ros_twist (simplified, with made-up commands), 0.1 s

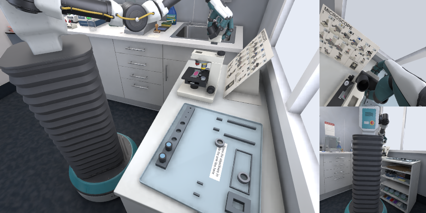R 668 -293 1149, -9 11 -99, 66 -74 -14, 48, tips 15 15 124, 24 79 126, 7 79 125, -10 43 56, -22 41 51. Base. Camera 131 -890 1382, 30 70 -65, 91 -41 -3

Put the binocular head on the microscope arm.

twist: {linear: {x: 0.006, y: -0.008, z: -0.008}, angular: {x: 0.00, y: 0.00, z: 0.00}}
gripper: {position: 0.034}
thumb: {thumb_x: 0.000, thumb_y: 0.000, thumb_z: 0.000}
index: {index_x: 0.000, index_y: 0.000, index_z: 0.000}
middle: {middle_x: 0.000, middle_y: 0.000, middle_z: 0.000}
ring: {ring_x: 0.000, ring_y: 0.000, ring_z: 0.000}
little: {little_x: 0.000, little_y: 0.000, little_z: 0.000}
cmd_vel: {linear: {x: -0.135, y: 0.137}, angular: {z: -0.01}}
